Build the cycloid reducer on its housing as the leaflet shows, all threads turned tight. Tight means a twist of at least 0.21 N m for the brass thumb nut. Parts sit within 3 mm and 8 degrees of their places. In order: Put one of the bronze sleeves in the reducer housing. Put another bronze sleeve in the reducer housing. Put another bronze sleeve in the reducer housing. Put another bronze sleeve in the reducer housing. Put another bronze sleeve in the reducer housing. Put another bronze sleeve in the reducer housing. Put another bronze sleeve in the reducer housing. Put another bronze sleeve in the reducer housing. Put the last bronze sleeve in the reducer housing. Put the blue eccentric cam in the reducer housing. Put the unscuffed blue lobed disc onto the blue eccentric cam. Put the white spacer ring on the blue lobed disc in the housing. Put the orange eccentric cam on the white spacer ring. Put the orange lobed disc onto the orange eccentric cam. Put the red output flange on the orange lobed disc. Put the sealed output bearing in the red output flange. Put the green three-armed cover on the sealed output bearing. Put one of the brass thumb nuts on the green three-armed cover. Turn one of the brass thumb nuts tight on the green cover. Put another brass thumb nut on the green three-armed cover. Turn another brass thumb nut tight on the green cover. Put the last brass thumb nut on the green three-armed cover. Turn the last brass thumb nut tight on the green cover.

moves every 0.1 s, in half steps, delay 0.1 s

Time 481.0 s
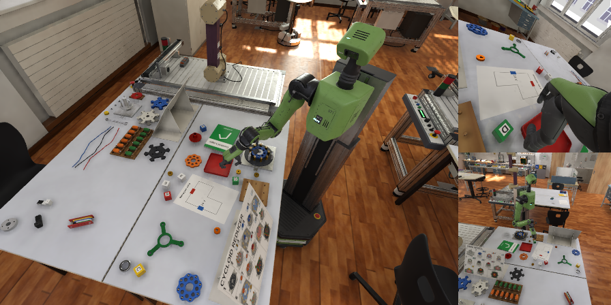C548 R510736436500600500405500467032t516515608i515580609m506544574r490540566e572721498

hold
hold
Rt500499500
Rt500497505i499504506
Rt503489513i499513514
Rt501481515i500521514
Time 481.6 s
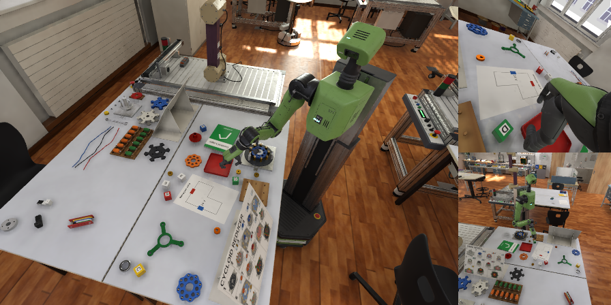C548 R510736436500600500406500467035t516513611i515582613m506544574r490540566e572721498

Rt500478510i501520508
Rt500484503
Rt499492500i501504499
Rt498496499i500501500
hold
R498500499t499507501i500493502
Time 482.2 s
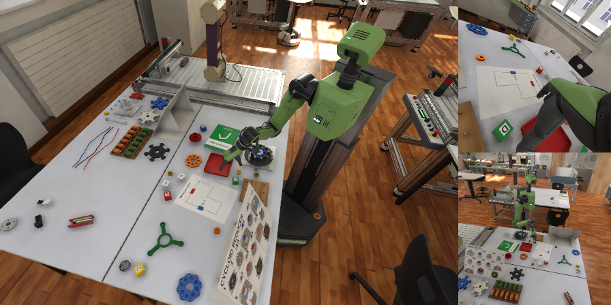C548 R510736436500600500406500467071t516488623i515605624m506544574r490540566e572721498

R486502486t500516501i500486502
R467506471500498500500t500516501i500489501
R447512450500494500500t500512500i500488500
R433514434500490500500t500513500i500489500
R431516423500488500500t500515500i500488500
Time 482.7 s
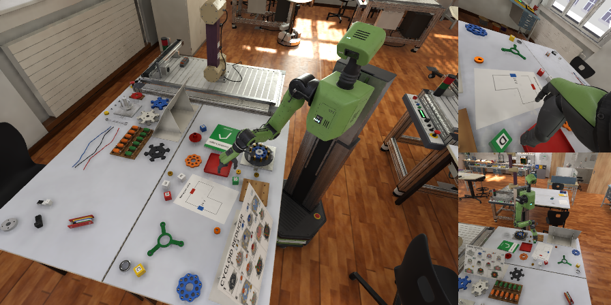C548 R504738431500600500406500465048t515504624i515592625m506544574r490540566e568721492

R434516418500486500500t500514500i500489500
R442518414499482502500t500510500i500489500
R448518408499480502500t500501500i500497500
R462518402499478502500i500498500
R474518399499476502500t500499500i500497500
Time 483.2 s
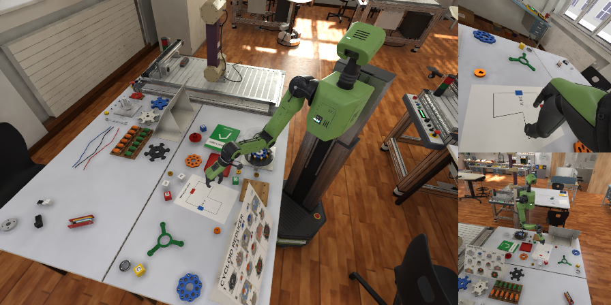C548 R488742410501600500412501453024t515521624i515575626m506544574r490540566e559717470

R489520397499474502500t500505499i500492499m500500499r500500499
R502520396499472502500t500501500i500499500m500500501r500500501
R514520396499472502500t500506499i500495499m500500499r500500499
R524520396499472502500t500500501i500501500m500500501r500500501
R533522400499472502500t500502500i500496500r500500499
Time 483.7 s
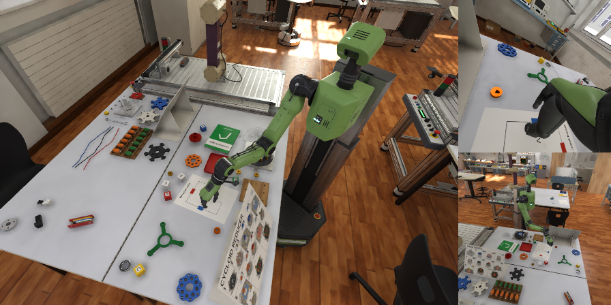C548 R486747383500600500425501434021t515521624i515572625m506544574r490540566e555709450

R540522404500474500500t500499500i500502500r500500501
R537520419500478500500
R529518438499484502500
R519512464499490502500
hold
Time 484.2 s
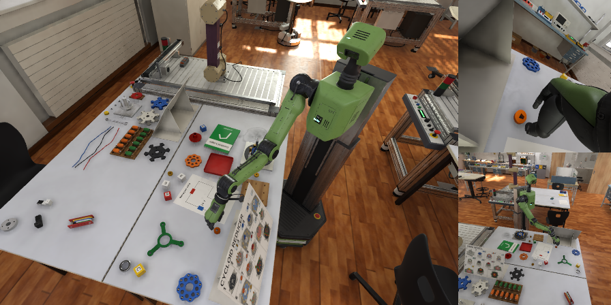C548 R494753361500600501441500419020t515522624i516572625m506544574r490540566e555701436

R504500498
hold
hold
hold
R500520500498508496500
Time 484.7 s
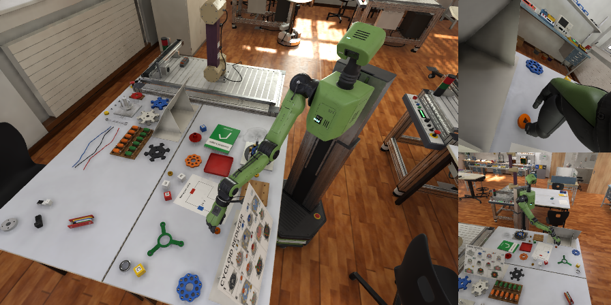C548 R495753360500600500442500418020t515522624i516572625m506544574r490540566e555701435

R497540501496514492500
R499548502496512495500
R500540500
R500524500
hold
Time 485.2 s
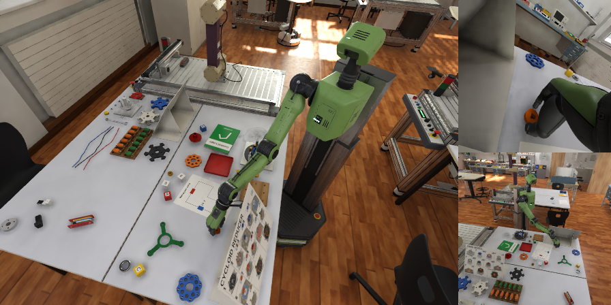C548 R495762360503600498437500423021t515522624i516572625m506544574r490540566e554700435

hold
hold
Rt500504500i500497500
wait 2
Rt499503500i499497500
Rt500501500i500499500r500500499
Rt500504499i500495499m500500497r500500497
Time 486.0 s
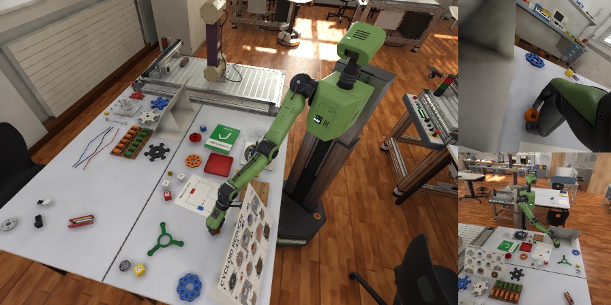C548 R495763360503600498437500423016t515525624i515570625m506544574r490540566e554700435

R500500500498506496500
R499500502492518490500t500505499i500494499m500500497r500500497
R498500503486530486500m500500497r500500497
R497502505479542481500m500500497r500500497
R497502508473548480500t501505499i501496499m500500497r500500497
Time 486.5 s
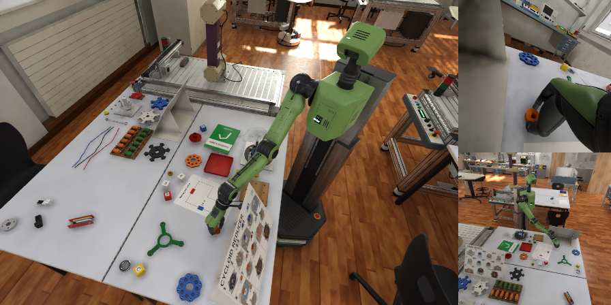C548 R495762360509599490426500433015t515526624i515569625m506544570r490540562e554701436

R497502508470548480500m500500497r500501498
R500504507471542483500
R501502506473534487500
R502502504481522492500
R499502502491510496500
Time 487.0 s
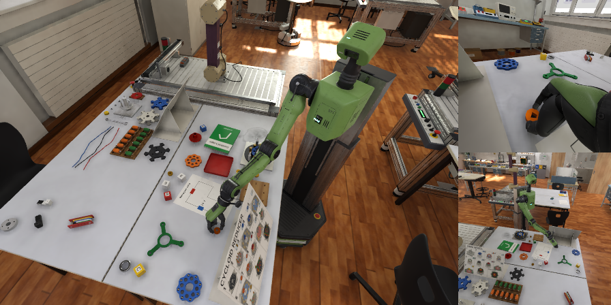C548 R495763360515591461407500464015t515526624i516569625m506544567r490541559e559707442

Rt500503500i500497500
R500502500500500500500m500500501
hold
Rt500502500i500498500
Rt500500499i500500499m500500499
Rt500498500i500501500m500500499
Rt500497500i500502500
hold
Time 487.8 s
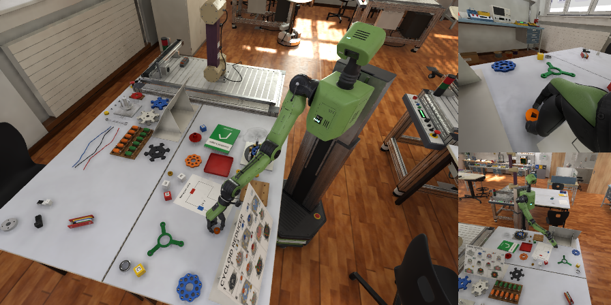C548 R495763360515590459406500466017t516525624i515570625m506544567r490541559e560708443

hold
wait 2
R498498499503496502500
R499498497511486505500
R499498494519476508500t500498500m500500501r500500501
R500498493526468512500m500500503r500499503
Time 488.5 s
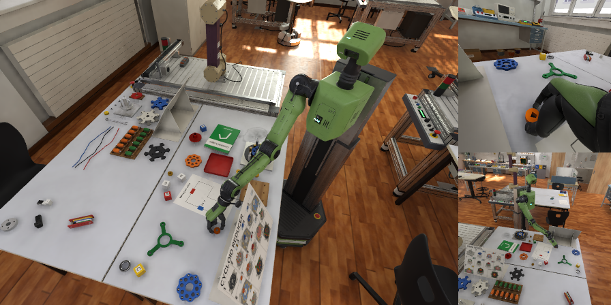C548 R495763360515592464408500461019t516523624i515571625m506544567r490541560e559707442

R499498494526464515500i500501500m500500505r500499504
R501498496525460517500m500500505r500499504
R502498494524460518500m500500504r500500503
R503500495521458519500
R503502495519462518500m500500502r500500501
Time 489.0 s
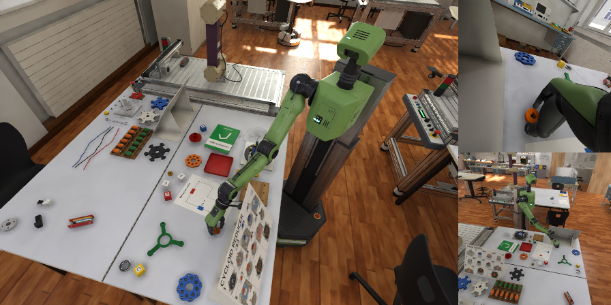C548 R494763360509599490426500432021t516522624i515572625m506543573r490540565e555701437

R504504498514470514500r500500501
R501502498508480510500
R503502499504490505500
hold
hold
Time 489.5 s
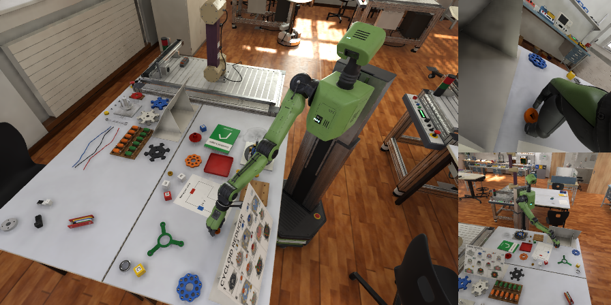C548 R495763360500600500441500419021t516522624i515572625m507543574r490540566e554699434

hold
Rt500504500i500495500
hold
Rt499504500
Rt499504500i500494500
Rt499500500i500498500
Rt501504499i501494499m500500499
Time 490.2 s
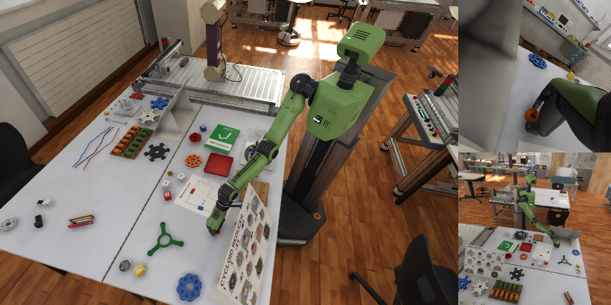C548 R495763359500600500441500419017t515525624i515570626m507543574r490540566e554699434

Rt501508498i501490497m500500497r500500497
Rt502511497i502488497
R499492502m500500497r500500497
R499474502t501512497m500500497r500500497
R498466499m500500497
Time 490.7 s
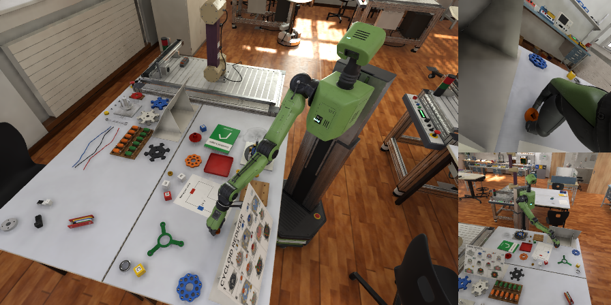C548 R495763360500600500441500419015t516526624i516568625m507543571r490540563e554699435

Rm500500497r500500497
Rt501511498i501489497m500500497r500501497
hold
R498498499m500500497r500501497
hold
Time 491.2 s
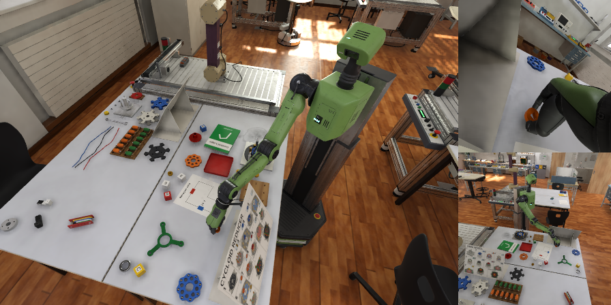C548 R495759360500600500441500419015t516526624i515568625m507543566r490541558e555700435

R500498500
R500496500m500501498r500501499
hold
hold
hold
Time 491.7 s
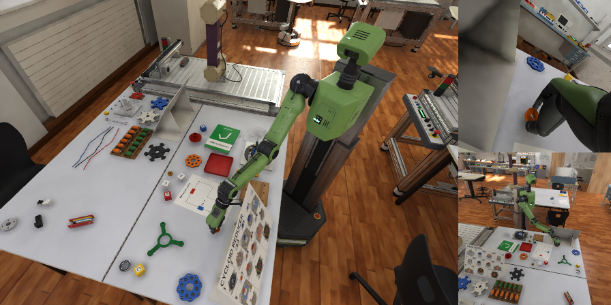C548 R494758360500600500441500419015t516526624i515568625m507544563r490542556e555700435

R503490521500502500500
R503476545500506500500
R506464574500510500500
R510454590500514500500
R511450599501518498500
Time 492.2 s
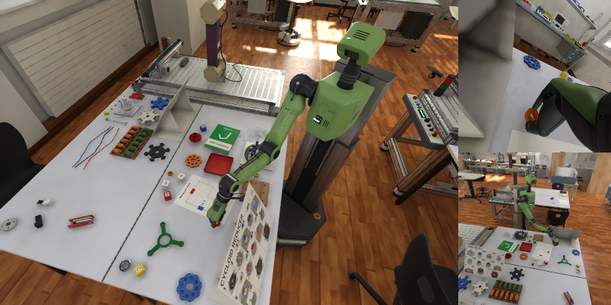C548 R495754368500600500438500422015t516526624i515568625m507544563r490543556e559706441

R510448600501520498500
R510448600501522498500
R510452598500522500500
R508458582500520500500
R505468565503516499500
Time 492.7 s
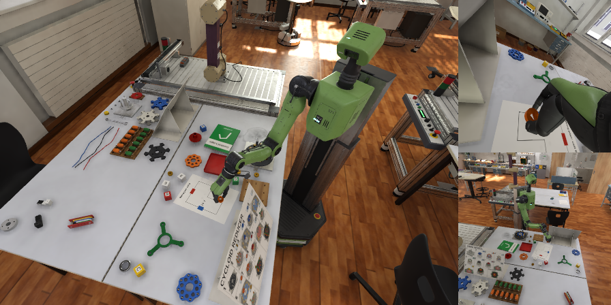C548 R498740393500600499425499434015t516526624i515567625m507544563r490543556e565717458

R502482537503510499500
R500494514
hold
hold
hold
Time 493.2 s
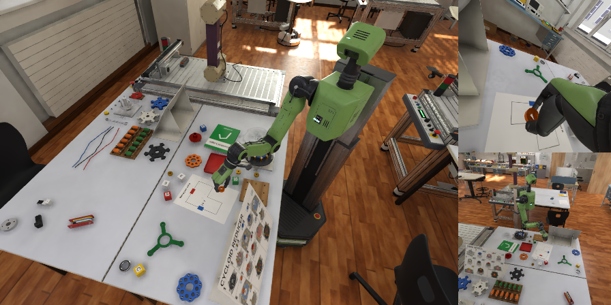C548 R499736402500600500420500440015t516526624i515567625m507544563r490543556e565718464

hold
B496500497
B486500489
B470501477
B455501466
R506494506 B445502458
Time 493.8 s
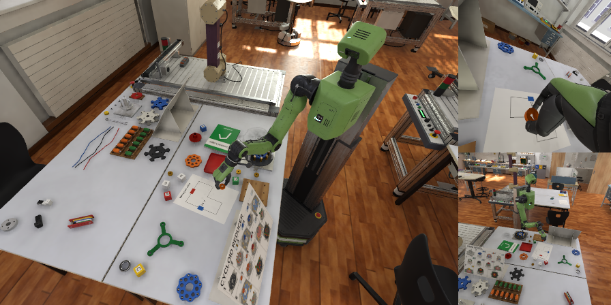C548 R500737409500600500419501442015t516526624i515567625m507544563r490543556e569718470

B440502454
B440503453
B445502458
B456501467
B470501478
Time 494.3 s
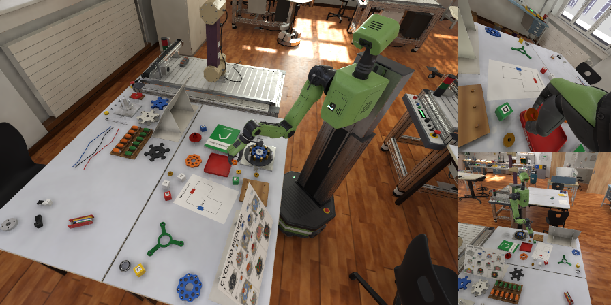C548 R518736449500600500410500456015t516526624i515567625m507544563r490543556e594718498

B486500488
R494504494501500498500
hold
R498500499
hold
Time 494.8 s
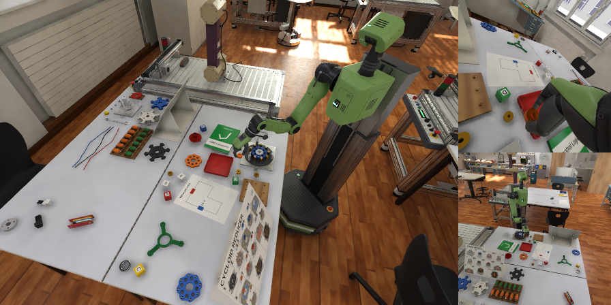C548 R523736458500600500409500459015t516526624i515567625m507544563r490543556e601718504

hold
hold
hold
R518500512500502500500
R539500528
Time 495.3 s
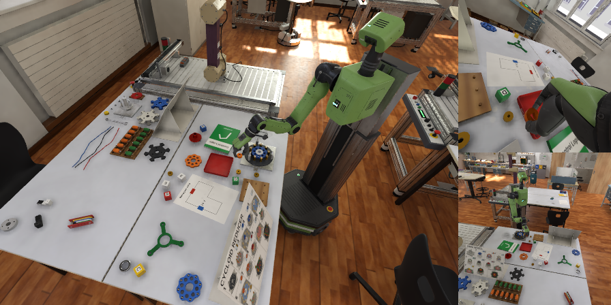C548 R523736458500600500409500459015t516526624i515567625m507544563r490543556e601718504

R562504544500504500500
R576506553500506500500
R581510559501508498500
R583512560501508498500t502512497i501490498m500501500r500501500
R582520557501506498500
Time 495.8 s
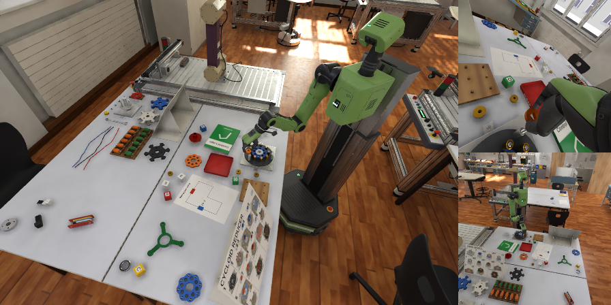C548 R538737470500600500407500463015t516526624i515567625m507544563r490543556e614723515

R577528554500504500500
R559536541
R537538527
R517526511
R505512503501500498500
